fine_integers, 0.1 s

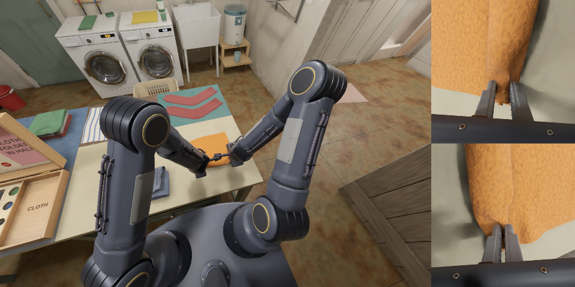R 405 -206 848, 42 0 -91, 91 0 42, 5. L 400 -34 843, 41 0 -91, -91 0 -41, 19. Base. Head -16 56. Camera 41 -21 1557, 54 -16 -83, -28 -96 0
40507,-20590,84809,19841,19847,4375,482,40010,-3370,84269,-19885,19902,-4280,1902,0,0,0,-2824,9709

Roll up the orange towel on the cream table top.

40273,-20567,84542,19895,19908,4294,620,39885,-3273,84023,-19887,19907,-4261,1605,-10,14,-1,-2824,9709
